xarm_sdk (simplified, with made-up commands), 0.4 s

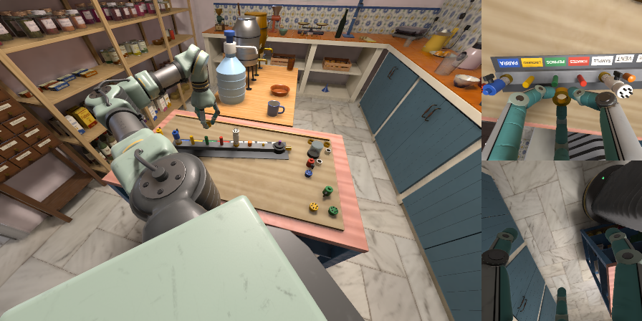R 395 -380 268, 0 0 -100, 0 100 0, 142, tips 0 -82 147, 71 41 147, -71 41 147. L 220 656 160, 1 0 -100, 100 -5 1, 24, tips 0 19 146, 17 -10 146, -18 -11 146. Base. Head 61 48. Camera 61 70 570, 32 59 -74, 87 -48 0
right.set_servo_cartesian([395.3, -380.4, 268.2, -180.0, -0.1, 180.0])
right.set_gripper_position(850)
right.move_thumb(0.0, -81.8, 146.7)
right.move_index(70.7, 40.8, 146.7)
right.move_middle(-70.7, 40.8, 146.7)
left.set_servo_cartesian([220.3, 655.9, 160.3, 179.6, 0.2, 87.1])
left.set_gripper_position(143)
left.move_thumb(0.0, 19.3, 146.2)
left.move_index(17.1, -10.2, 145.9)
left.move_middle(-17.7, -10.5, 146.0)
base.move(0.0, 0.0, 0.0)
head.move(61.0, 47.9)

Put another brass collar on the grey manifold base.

right.set_servo_cartesian([395.7, -380.6, 267.9, -180.0, -0.1, 180.0])
left.set_servo_cartesian([202.1, 657.2, 132.1, 179.9, 0.1, 87.0])
left.set_gripper_position(55)
left.move_thumb(0.0, 11.4, 143.0)
left.move_index(7.9, -4.8, 141.6)
left.move_middle(-7.7, -3.7, 141.1)
base.move(-0.1, 0.1, 0.0)
